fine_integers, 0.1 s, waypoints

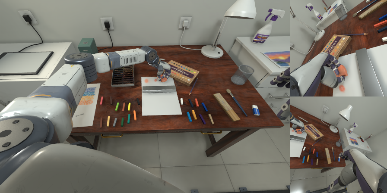R 449 -169 1080, 0 0 -100, 100 0 0, 96, tips 15 -12 123, 21 106 124, 4 106 125, -13 107 122, -28 104 102. L 698 218 769, 0 0 -100, -81 59 0, 19, tips 15 -25 125, 21 -69 126, 5 -49 122, -12 -69 122, -17 -32 72. Base. Camera 117 35 1324, 55 30 -78, 47 -88 0
44925,-16853,108034,-22203,-22214,1,9600,1497,-1203,12307,2111,10564,12424,396,10632,12533,-1254,10667,12163,-2810,10437,10222,69840,21783,76851,-14177,28022,-69,1928,1515,-2487,12457,2107,-6949,12557,463,-4882,12189,-1231,-6867,12192,-1739,-3246,7207,0,0,0

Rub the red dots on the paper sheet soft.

44955,-16780,108002,-22205,-22213,9,9600,1492,-1200,12307,2112,10562,12425,393,10631,12533,-1256,10665,12164,-2811,10435,10223,68280,21407,76697,-14191,28075,-31,1763,1514,-2653,12430,2096,-6754,12558,429,-5166,12350,-1219,-6798,12162,-1730,-3265,7207,-8,27,-5
